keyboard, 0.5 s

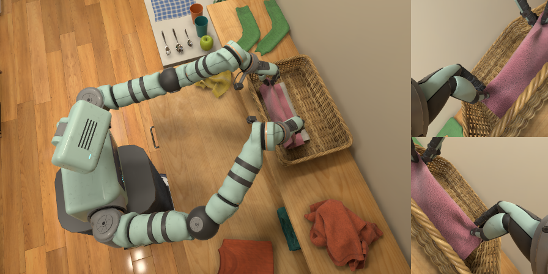R 247 869 375, 24 96 13, 85 -27 46, 0, tips 12 29 105, 18 42 105, 1 42 106. L 194 869 555, 27 96 2, -96 27 -8, 2, tips 14 -28 105, 18 -42 106, 7 -43 106. Base. Camera 2130, -3 93 38, 100 4 0

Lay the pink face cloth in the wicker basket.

R> d21 f19 w6 k1 j1 x1 L> d20 f19 w6 j2 x2
